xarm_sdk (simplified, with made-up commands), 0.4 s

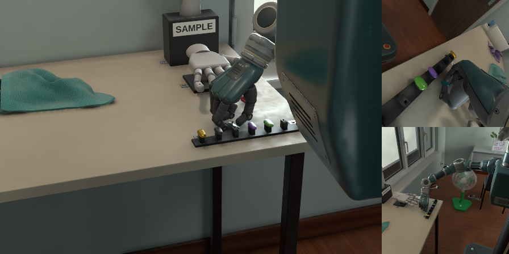R 560 46 -3, 9 1 -100, -41 91 -3, 2, tips 18 34 106, 18 60 108, 6 43 75, -10 40 66, -21 39 60. Base. Camera -444 301 534, 88 -15 -46, -17 -98 -2
arm.set_servo_cartesian([559.8, 46.1, -3.0, -178.4, 4.9, -155.7])
arm.set_gripper_position(19)
arm.move_thumb(17.5, 34.3, 106.4)
arm.move_index(18.4, 59.5, 107.7)
arm.move_middle(6.5, 43.2, 74.5)
arm.move_ring(-9.7, 40.4, 66.3)
arm.move_little(-20.9, 38.8, 59.8)
base.move(0.0, 0.0, 0.0)

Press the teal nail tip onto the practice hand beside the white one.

arm.set_servo_cartesian([559.9, 46.0, -3.6, -178.4, 4.9, -155.7])
arm.set_gripper_position(25)
arm.move_thumb(17.6, 33.5, 106.9)
arm.move_index(17.4, 59.5, 107.7)
arm.move_middle(6.5, 43.3, 74.6)
arm.move_ring(-9.8, 40.4, 66.5)
arm.move_little(-20.6, 38.8, 59.8)
